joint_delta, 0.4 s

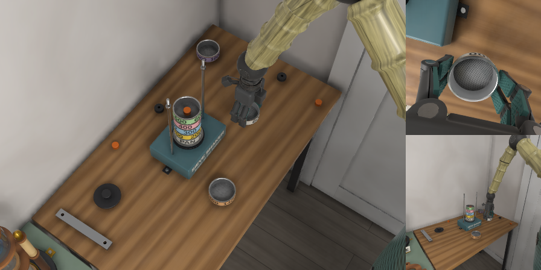R joints 138 20 -18 115 -7 -20 -3, 601 -487 85, 0 -1 -100, -30 -96 1, 79. Torso joints 609. Camera 444 425 1458, 16 -49 -86, -95 -32 0

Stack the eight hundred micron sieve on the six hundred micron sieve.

R569431525543527455536489
